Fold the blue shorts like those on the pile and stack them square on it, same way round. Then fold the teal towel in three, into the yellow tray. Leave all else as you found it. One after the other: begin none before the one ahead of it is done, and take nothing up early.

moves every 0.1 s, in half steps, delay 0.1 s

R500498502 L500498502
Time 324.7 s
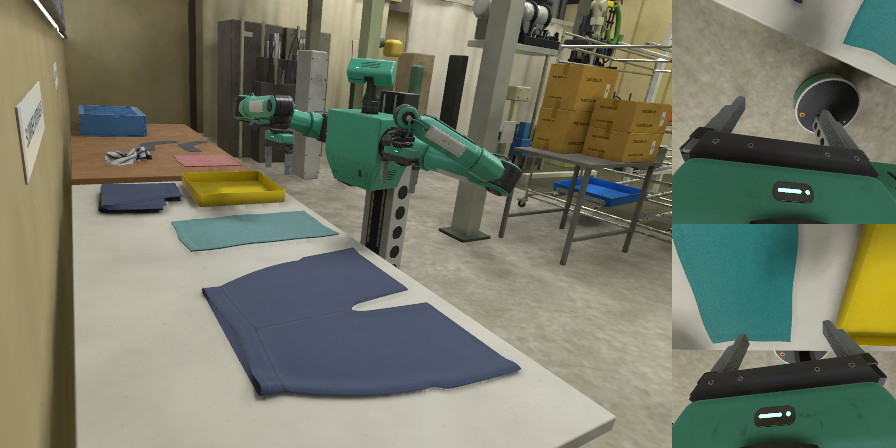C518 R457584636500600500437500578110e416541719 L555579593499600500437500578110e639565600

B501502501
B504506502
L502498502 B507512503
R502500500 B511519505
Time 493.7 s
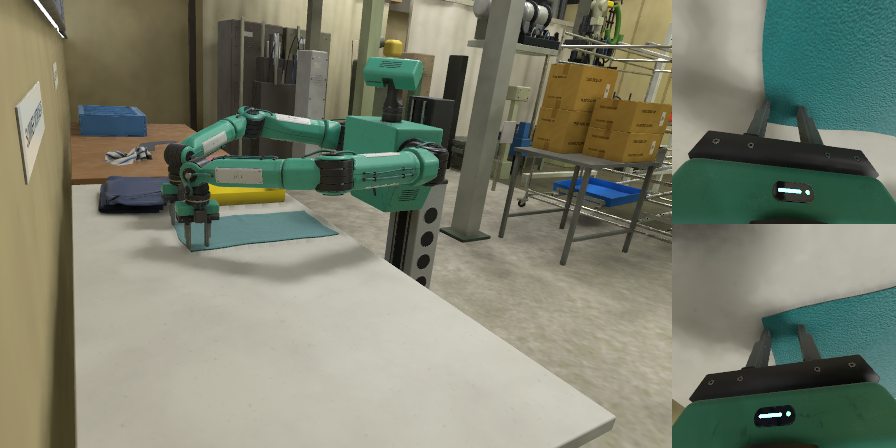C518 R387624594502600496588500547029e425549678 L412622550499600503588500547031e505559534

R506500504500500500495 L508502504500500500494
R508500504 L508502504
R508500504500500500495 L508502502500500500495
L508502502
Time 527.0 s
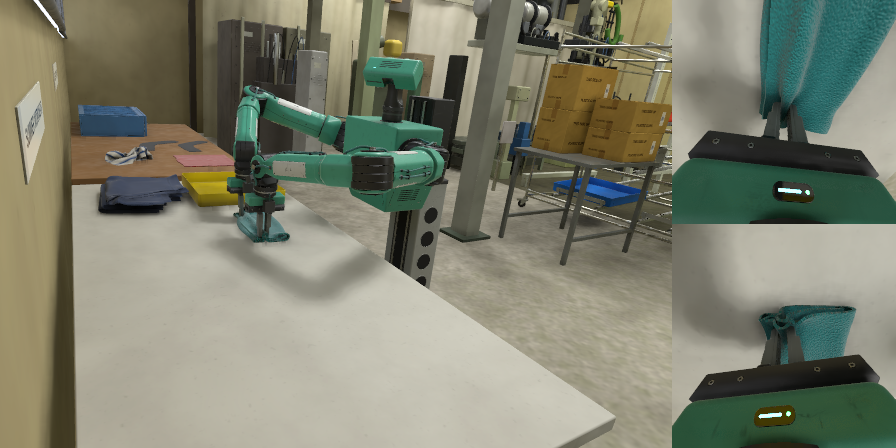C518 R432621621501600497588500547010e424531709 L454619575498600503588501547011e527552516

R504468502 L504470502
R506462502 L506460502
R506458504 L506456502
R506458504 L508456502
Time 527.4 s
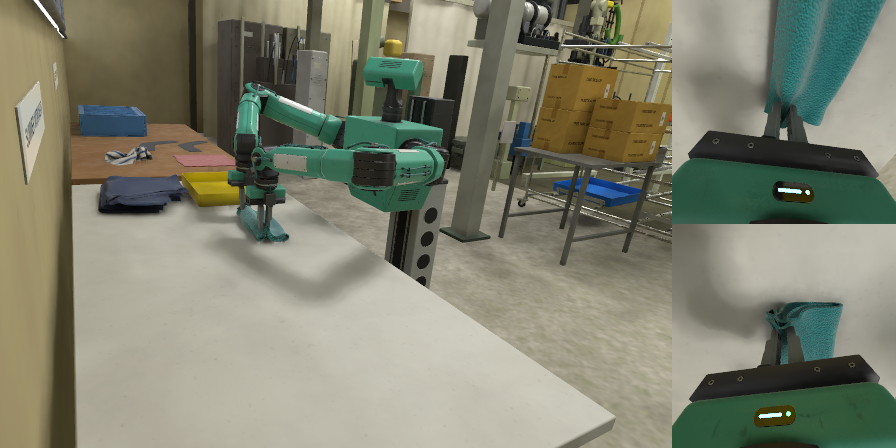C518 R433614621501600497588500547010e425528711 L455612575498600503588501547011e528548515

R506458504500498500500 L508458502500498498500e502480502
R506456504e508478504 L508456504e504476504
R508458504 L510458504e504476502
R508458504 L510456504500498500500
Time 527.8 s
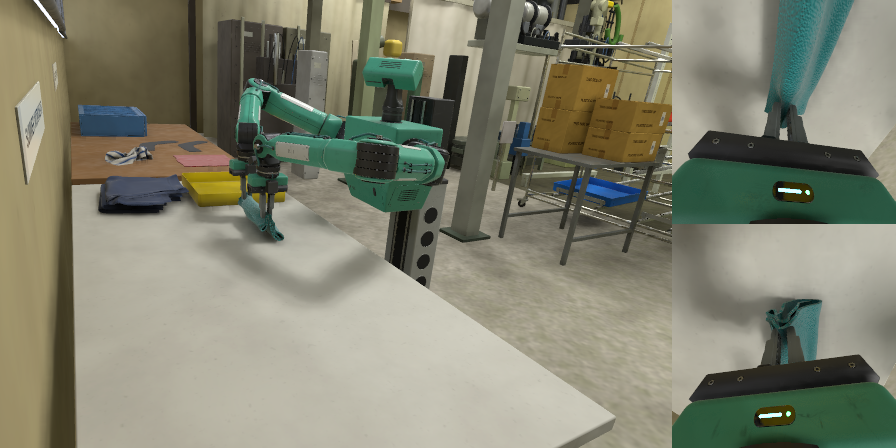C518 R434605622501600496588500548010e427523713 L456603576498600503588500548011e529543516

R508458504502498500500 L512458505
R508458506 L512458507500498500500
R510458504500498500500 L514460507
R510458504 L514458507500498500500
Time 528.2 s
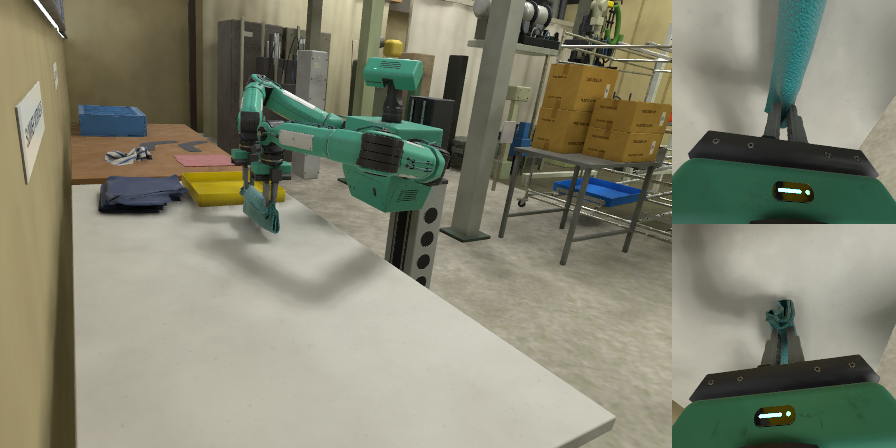C518 R435596622501600497587500549010e428520715 L459594577498600503587501549011e531539515

R510460506500498500500 L514458507
R510460506 L516460509500498498500
R510460506e508482502 L516462509
R510464504e508482500 L516464509
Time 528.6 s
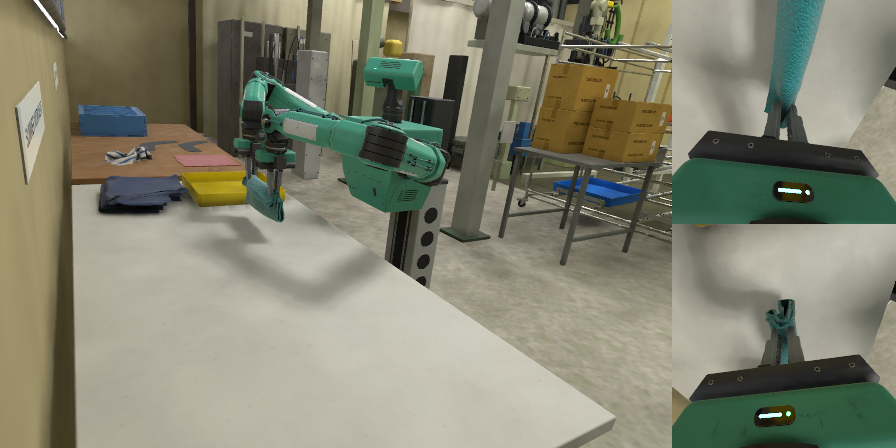C518 R437587623501600496587501549010e430516717 L462586579498600503587500549011e532535516

R508470504502498500500e506486500 L514470507500498500500
R508476504 L512476505
R506482504500498500500 L510482504
R504486502 L508488502
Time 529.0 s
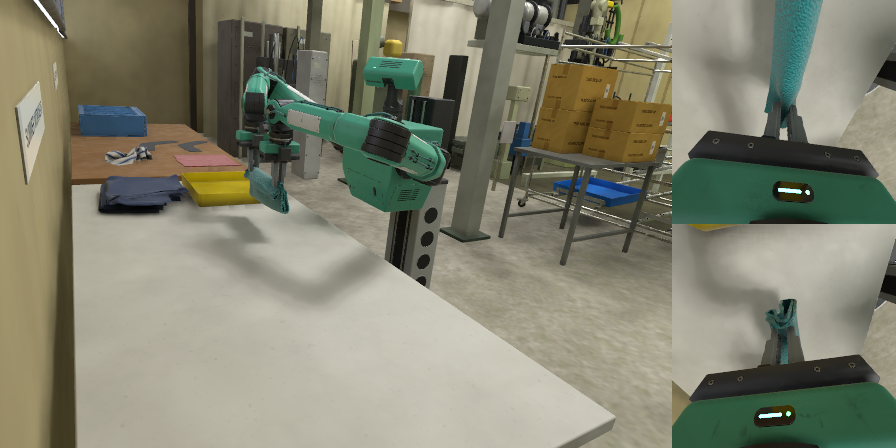C518 R438582624501600497587500550010e432514718 L464580580498600503587500550011e533533516

L504494502
hold
L502498500
hold
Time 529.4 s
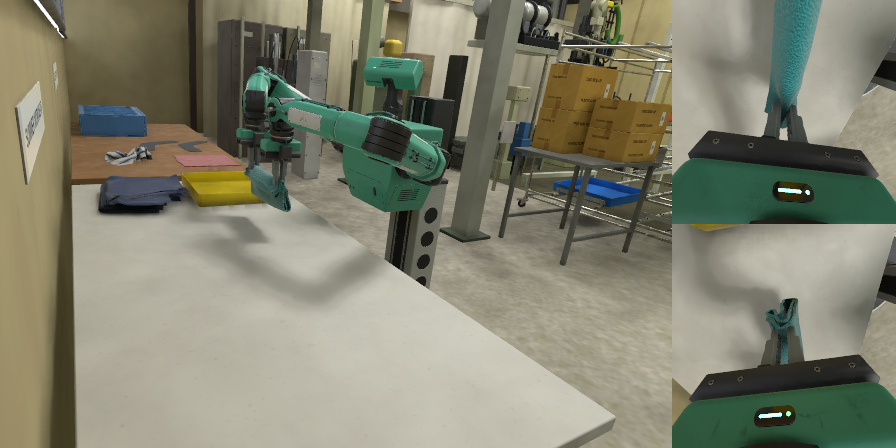C518 R438581624501600497587500550010e432513718 L464580580498600503587500550011e533532516

hold
hold
R502498502
B500498500
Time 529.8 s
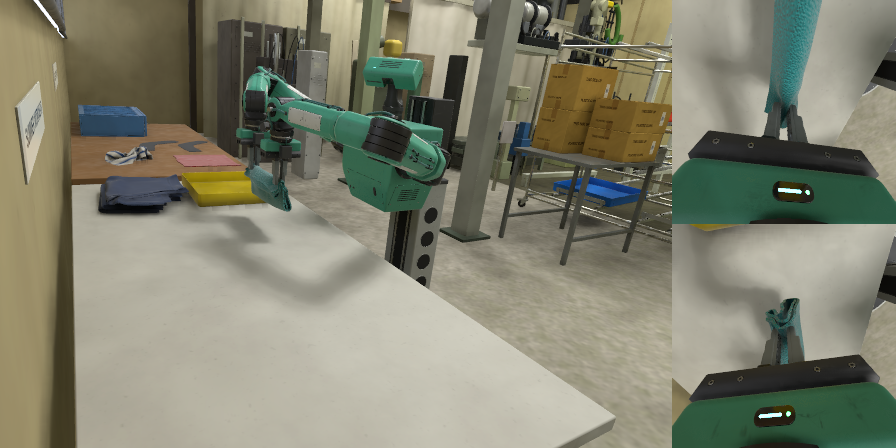C518 R438581624501600497587500550010e432513718 L464580580498600503587500550011e533532516

B499491500
B498482500
B497471500
B496462499
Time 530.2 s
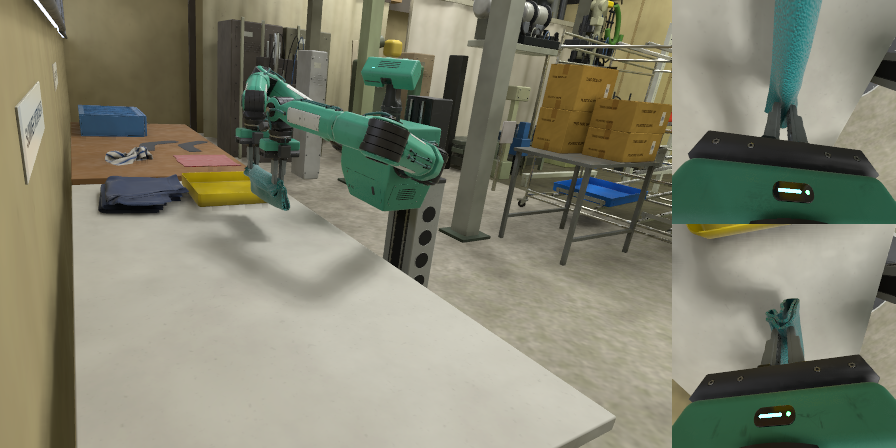C518 R436581630501600497587500550010e429513725 L462580586498600504587500550011e530532523

B495453499
B494446499
B494441499
B493437499
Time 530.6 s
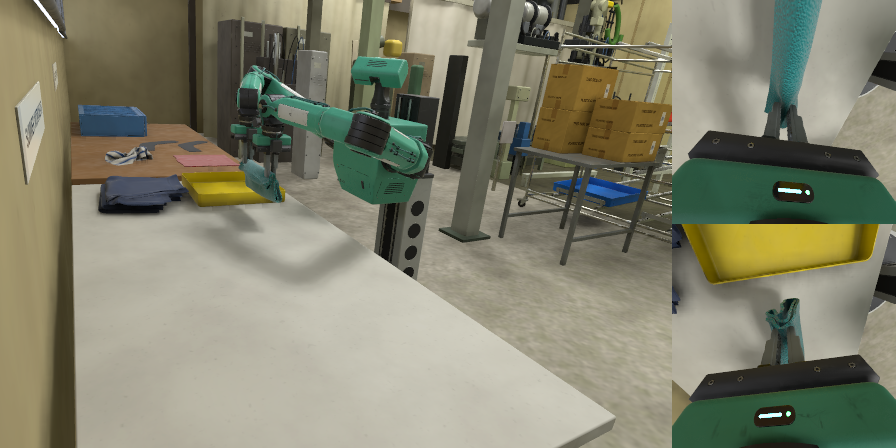C518 R427581652501600497587500550010e420513746 L452580608498600503587500550011e521532544

B493433499
B493432499
B493433498
B492435498
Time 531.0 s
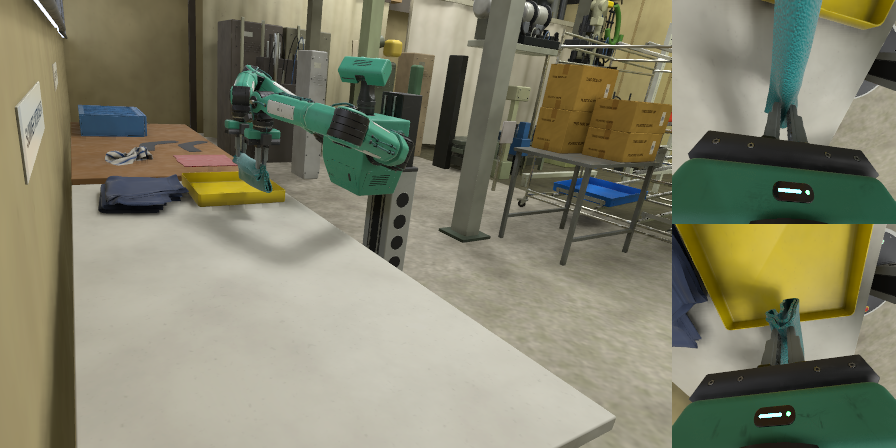C518 R415581680501600497587500550010e409513773 L441580636498600503587500549011e509532571

B493438499
B494444499
B495451499
B496458499
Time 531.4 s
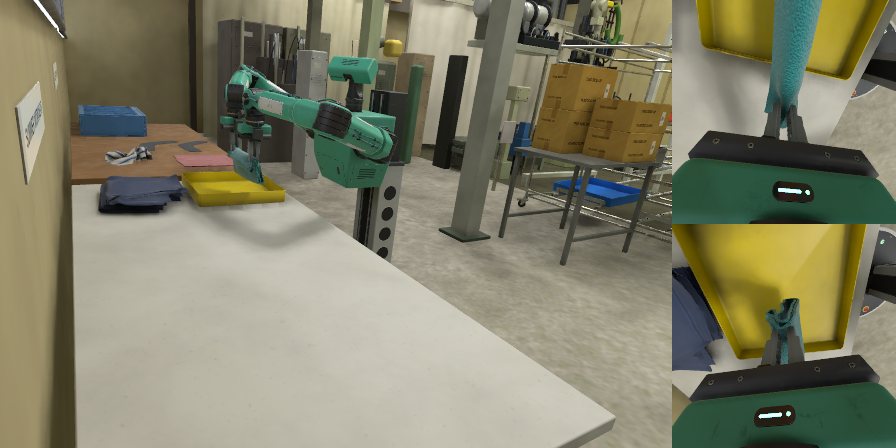C518 R405581704502600496587500549010e400513797 L431580659498600503587500549011e500532594

B497467500
R504498498 B497477500
B498488500
hold
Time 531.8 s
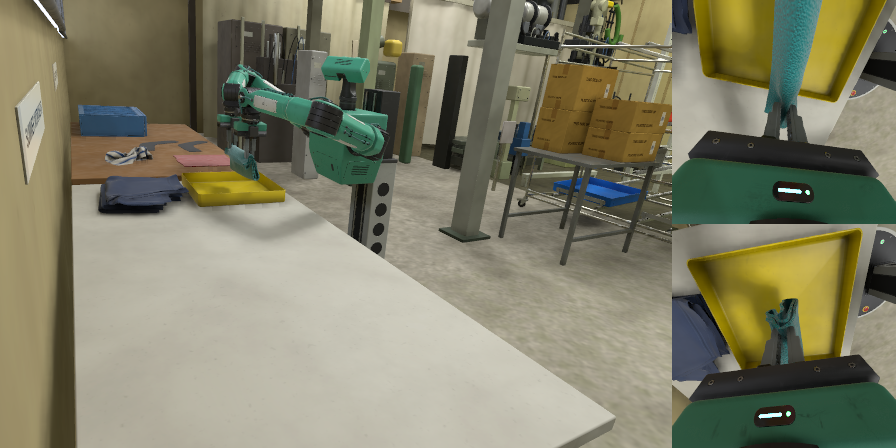C518 R401581714502600496587500549010e396513807 L427580669498600503587500549011e496532604

hold
hold
hold
hold
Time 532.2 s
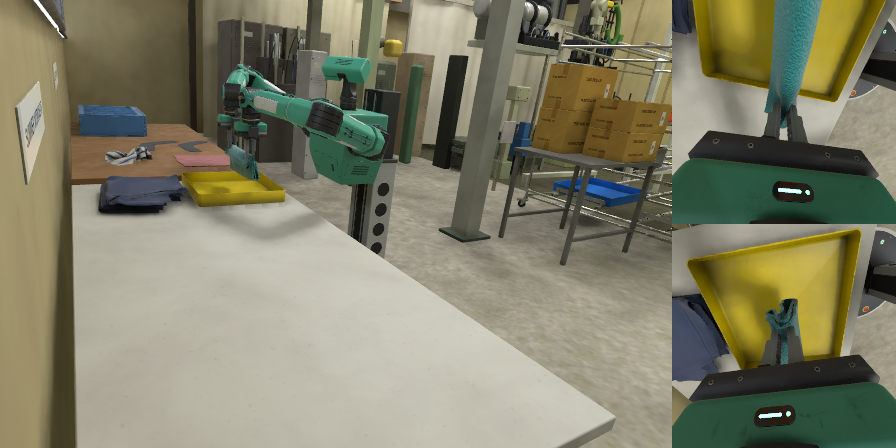C518 R402581713501600497587500549010e396513807 L427580669498600503587500549011e496532604

hold
hold
hold
hold
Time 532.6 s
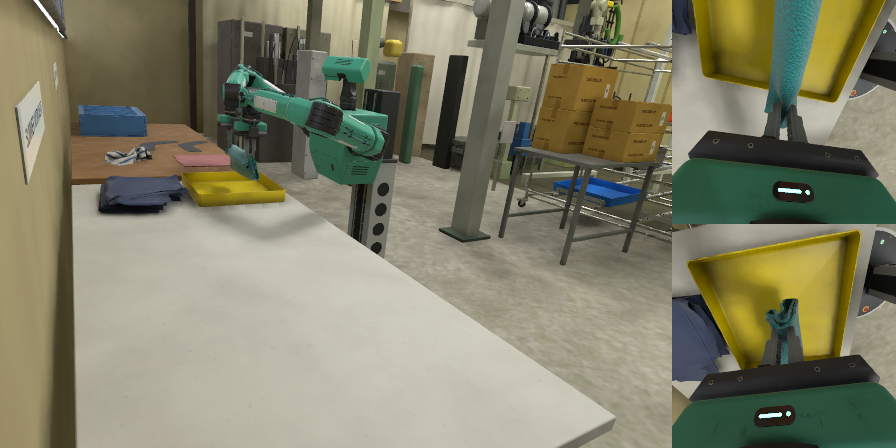C518 R402581713501600497587500549010e396513807 L427580669498600503587500549011e496532604

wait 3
R502498504 L502498504
R504500506 L504500506
R504500510 L506500510
R505502514 L505502512
R505502518 L505504516
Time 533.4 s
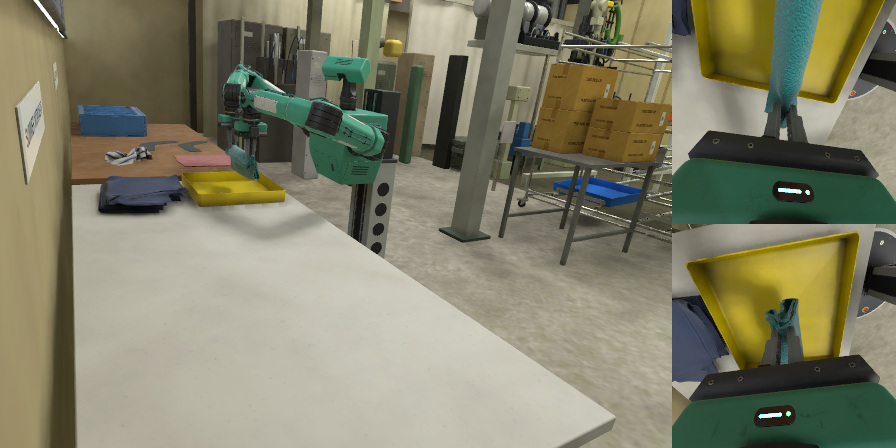C518 R402581714501600497587500549010e396514809 L427580670498600503587500549011e495532604

R505504520 L507504518
R507506522 L507506520
R509508522 L509508522500498500500
R509512524 L509512524
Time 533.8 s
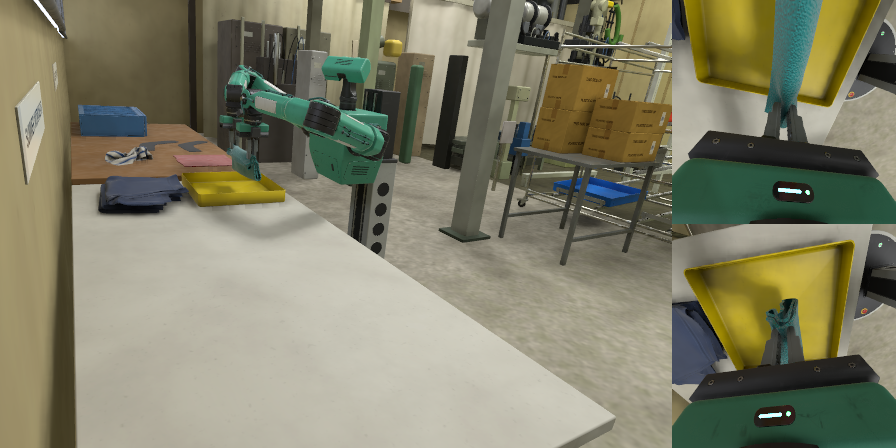C518 R403583719501600497587501549010e396515813 L428582674498600503587500549011e493532605

R509514526 L511514525
R511516527500498500500 L511516525
R511516523 L513516525500498500500
R513518521 L513518521
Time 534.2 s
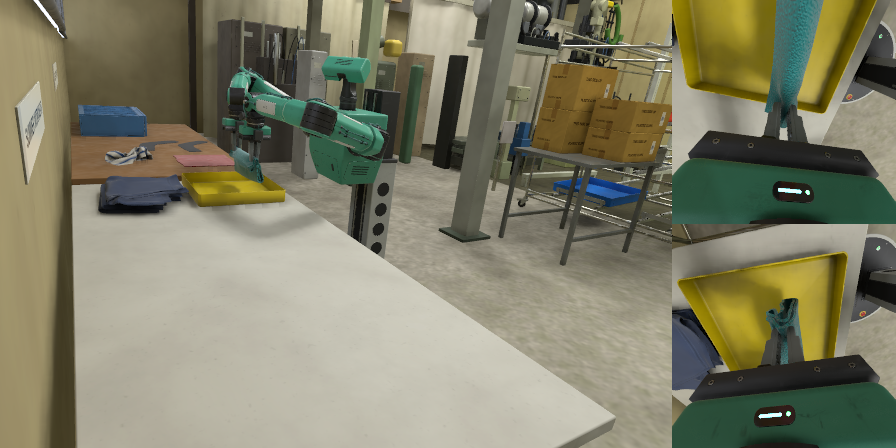C518 R405586724501600496587501550010e396517818 L430585680498600503587500550011e490533607

R513522521 L513522519
R515526519 L515526517
R515528517e498508506 L517528517e492508502
R513530515e498508504 L515530515e492508502
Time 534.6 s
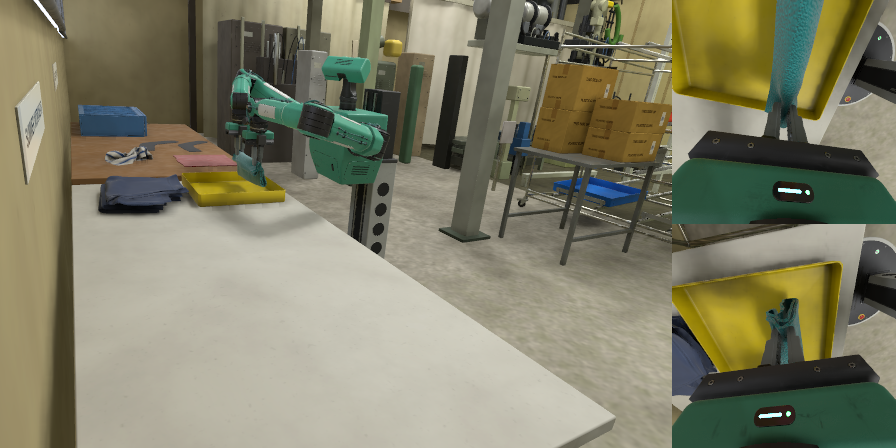C518 R407592728501600496587501550010e396519820 L433591683498600503587501550011e489535607

R511532515e496512502 L513532515e492512502
R509532510 L509532510
R506528506 L508528506
R500524500500498502500 L502526500498500502500
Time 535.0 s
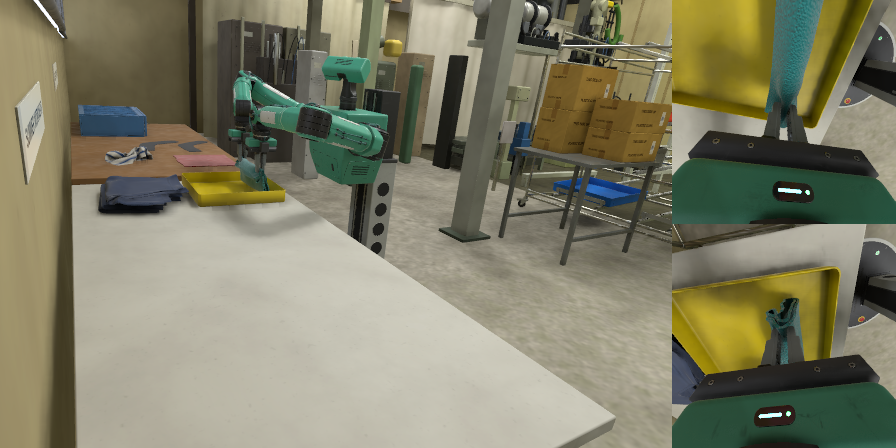C518 R409599730501600497587501550010e395521821 L435598686498600503587501550011e487538608

R494524496498498506500 L496524496498500506500
R492522496496500506500 L492520494498498506500
R490518494496500506500 L490518494496498506500
R486514491496500508500 L486516491496500508500
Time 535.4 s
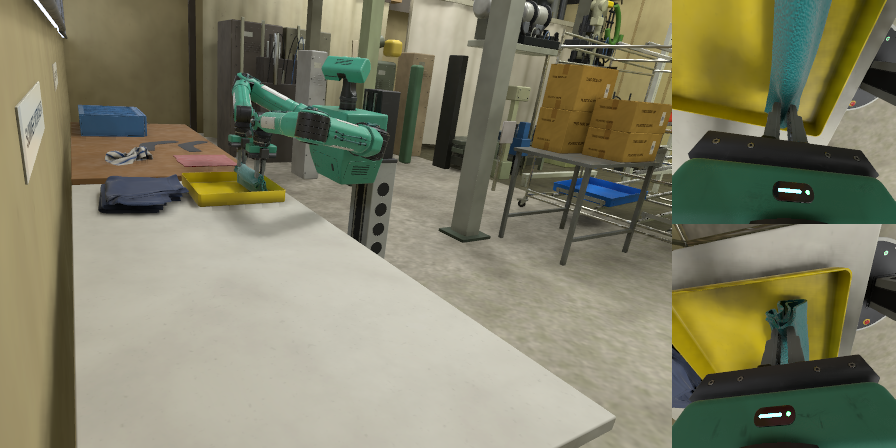C518 R408604729498600494587504550010e394524820 L433603685494600501586504550011e486540607

R484514491498500508500 L484514491496500508500
R482512491496500508500 L485512489496500508500
R480510491496500508500 L483512489496500508500
R481510489496500508500 L481510489496498508500
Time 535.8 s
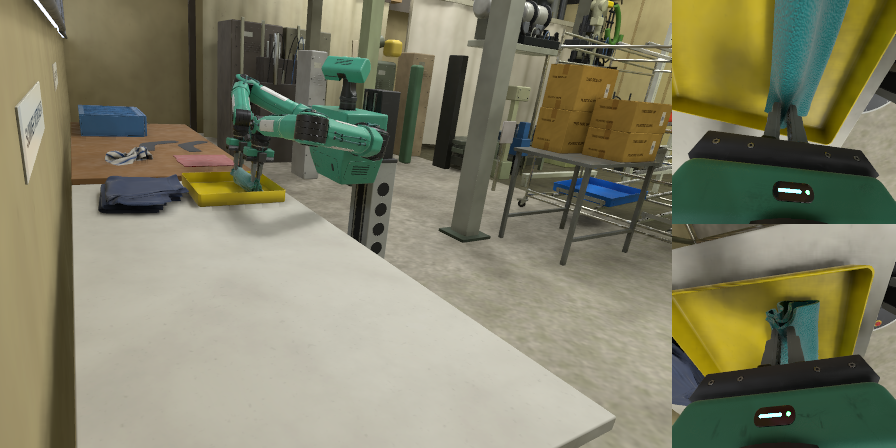C518 R404608727493599492586510550010e393525819 L429607683489599498586510549011e486542607

R481510489496498508500e499500488 L481510487496498508500
R479510489496498508500 L481510487496500508500
R481508489496500508500 L481510487496500508500
R481510489496500508500 L481510489496500508500e494500506
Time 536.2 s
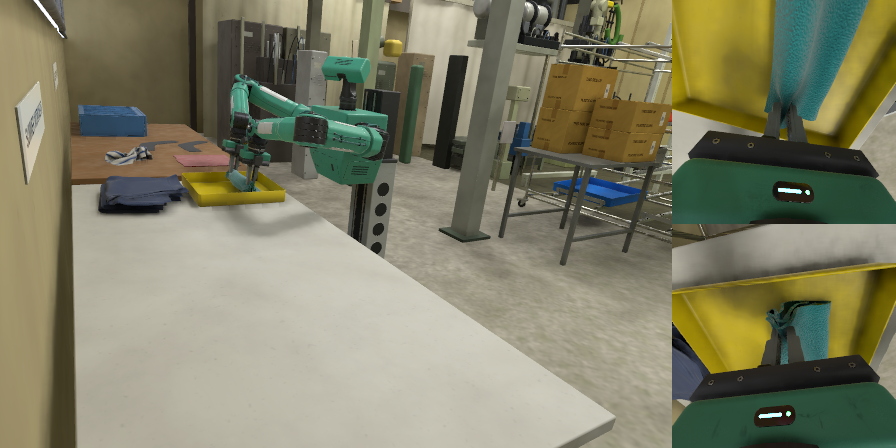C518 R399610725488599489585516550010e392525818 L425609681484599495585516550011e485543608

R481510489498500508500 L481512489496500508500
R481510489498500506500 L481510489496500506500
R483510489496500506500 L483510489498500506500
R484510491496500506500 L484508491498500506500
